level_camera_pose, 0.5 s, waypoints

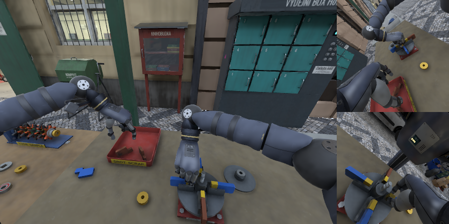R 75 421 283, -3 100 0, -15 -1 -99, 0, tips 16 37 124, 16 58 125, 6 45 63, -10 43 56, -22 42 50. L -174 329 398, 0 100 0, -100 0 0, 44, tips 15 -6 124, 14 -87 125, 6 -43 74, -10 -40 66, -21 -40 59. Base. Camera 1341, 0 48 88, 100 0 0
R519605321497600500485499401000t500500500i500500500m500500500r500500500l500500500 L456582349500600500400500500044t500500500i500500500m500500500r500500500l500500500 B500500500

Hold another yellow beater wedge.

R519607321498600500485499401000t502513495i502486494r500499501l501499501 L456582350500600500400500500044t499500500l500500499
